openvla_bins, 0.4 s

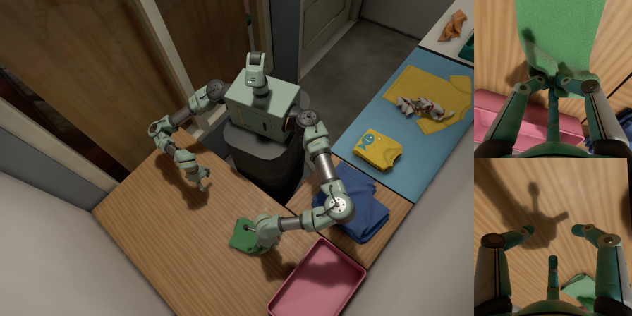R -182 119 1479, 15 45 88, 96 13 -23, 68, tips 0 -42 147, 36 21 147, -36 21 147. L 132 373 1299, 11 49 87, -15 -86 50, 8, tips 0 13 146, 5 -5 146, -14 -7 144. Base. Camera 2204, -16 -45 -88

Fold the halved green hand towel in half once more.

128 128 128 128 128 128 121 128 128 128 128 128 128 128 128 128 153 148 146 126 119 111 38 128 128 128 128 128 128 128 128 128 128 128 128
